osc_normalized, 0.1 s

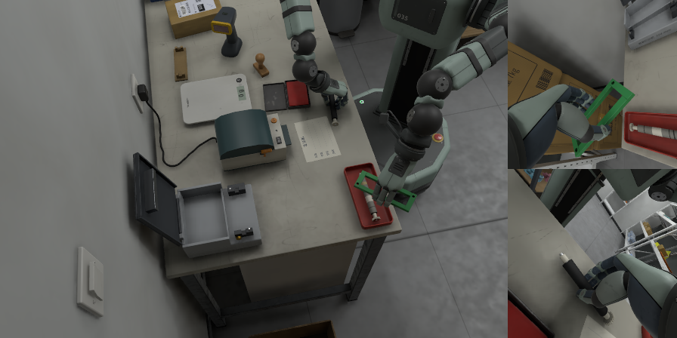R 405 -98 17, 2 2 -100, -68 73 0, 16, tips 14 21 105, 18 50 105, 3 49 106, -10 47 103. L 683 190 179, -1 0 -100, -100 -2 1, 43, tips 13 -13 104, 17 -68 105, 4 -68 106, -10 -67 102. Base. Camera 1225 292 1153, -37 -35 -86, -58 81 -8

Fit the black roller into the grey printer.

[0.001, -0.002, 0.005, 0.000, 0.000, 0.000, 0.57, 0.001, -0.007, 0.001, 0.000, 0.006, 0.002, 0.000, 0.007, 0.001, 0.000, 0.007, 0.000, 0.000, 0.000, 0.000, 0.000, 0.000, 0.000, 0.31, 0.000, 0.000, 0.000, 0.000, 0.000, 0.000, 0.000, 0.000, 0.000, 0.000, 0.000, 0.000, 0.000, 0.000, 0.000]
